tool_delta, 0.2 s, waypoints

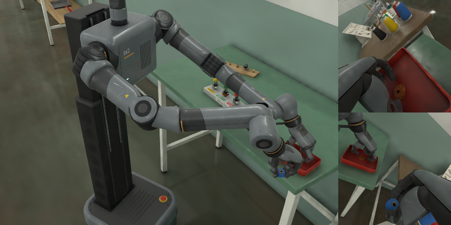R 348 786 770, 0 100 0, 97 -1 25, 19, tips 16 27 124, 25 63 125, 6 61 125, -14 43 56. L 506 933 1002, 11 99 7, -61 1 79, 25, tips 17 -18 107, 27 -75 109, 6 -44 74, -13 -40 66. Base. Camera 946, -1 58 81, 100 1 0

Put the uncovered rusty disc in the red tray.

R500499500500500499485t502514497i499491497m500495498r500499502 L498501491500500499501t500500500i500501500m500500500r500500501 B500500500
